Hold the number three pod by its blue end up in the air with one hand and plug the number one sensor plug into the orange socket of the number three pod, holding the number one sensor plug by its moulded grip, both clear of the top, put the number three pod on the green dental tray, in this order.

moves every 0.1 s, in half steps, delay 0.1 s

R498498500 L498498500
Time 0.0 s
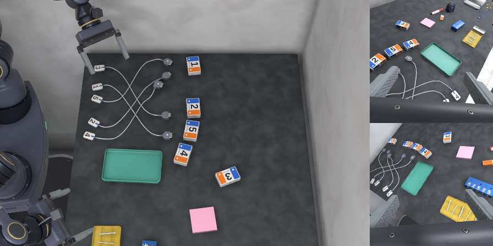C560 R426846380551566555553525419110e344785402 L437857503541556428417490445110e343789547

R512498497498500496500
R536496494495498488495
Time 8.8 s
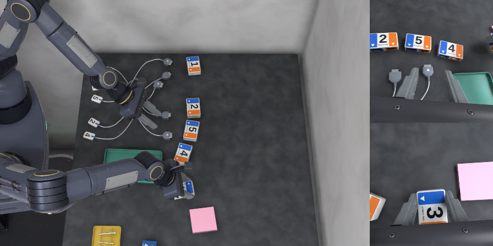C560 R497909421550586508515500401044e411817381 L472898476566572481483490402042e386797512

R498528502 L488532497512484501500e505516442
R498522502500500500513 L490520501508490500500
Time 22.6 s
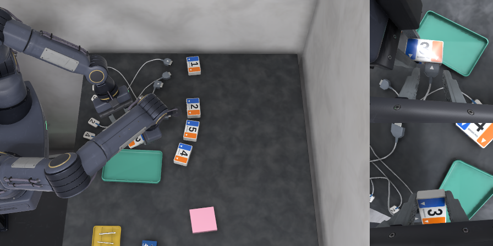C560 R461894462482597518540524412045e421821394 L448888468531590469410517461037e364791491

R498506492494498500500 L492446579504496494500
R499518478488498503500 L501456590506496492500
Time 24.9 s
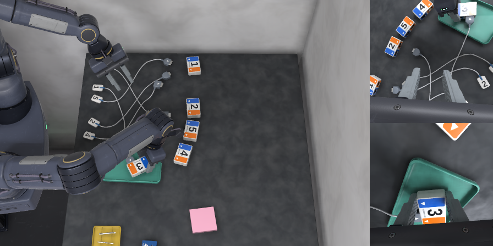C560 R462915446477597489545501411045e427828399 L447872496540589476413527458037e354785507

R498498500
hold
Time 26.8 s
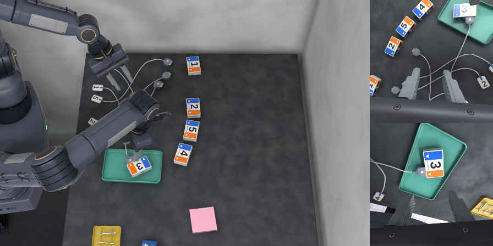C560 R453888445477597489545501411057e415813395 L447872496540589476413527458037e354785507

hold
hold
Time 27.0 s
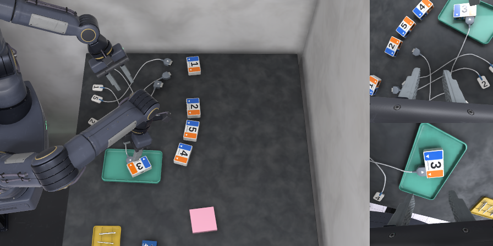C560 R453888445477597489545501411057e415813395 L447872496540589476413527458037e354785507

hold
hold
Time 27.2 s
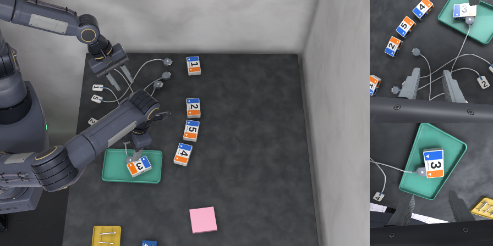C560 R453888445477597489545501411057e415813395 L447872496540589476413527458037e354785507

hold
hold
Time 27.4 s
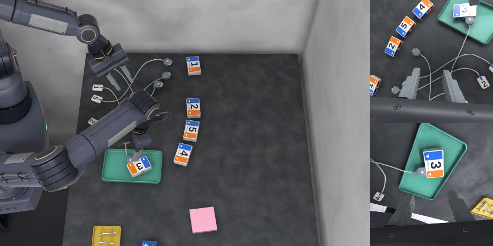C560 R453888445477597489545501411057e415813395 L447872496540589476413527458037e354785507

done
